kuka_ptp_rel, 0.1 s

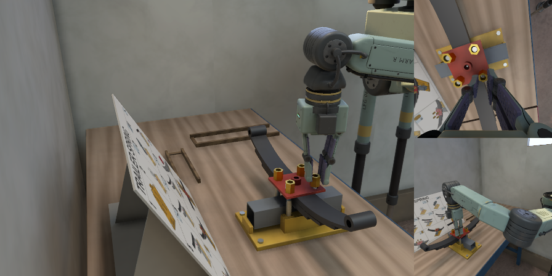R joints -69 104 79 93 76 100 97, 714 186 138, 1 0 -100, -83 56 0, 16. Torso joints 583. Base. Camera 1268 666 515, -49 -78 -39, -84 54 -3

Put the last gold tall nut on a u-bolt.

PTP_REL {A1 0.17, A2 -0.19, A3 -0.24, A4 -0.05, A5 0.20, A6 0.29, A7 11.24}
GRIP(8.1)
